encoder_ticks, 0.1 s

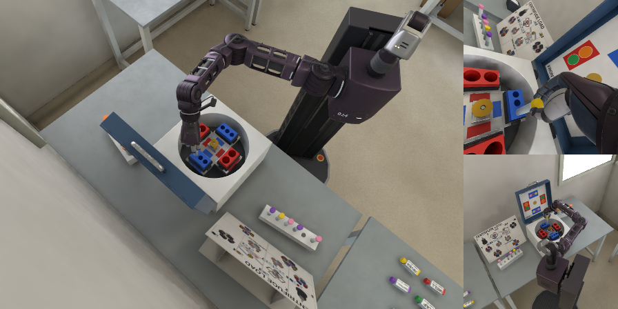R joints 95 105 -87 88 109 -67 -36, 343 -539 1008, 0 0 -100, 97 26 0, 15, tips 14 24 104, 20 51 105, 5 51 105, -8 36 47, -18 35 43. Torso joints 646. Base. Camera 747 -423 1932, -39 2 -92, -18 98 10
3132,3247,1056,3047,3286,1287,1641,15,14,24,104,20,51,105,5,51,105,-8,36,47,-18,35,43,646,0,0,2048

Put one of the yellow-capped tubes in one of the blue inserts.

3115,3252,996,3052,3306,1359,1612,0,15,35,101,19,45,103,5,47,103,-8,35,47,-18,35,43,646,0,0,2048
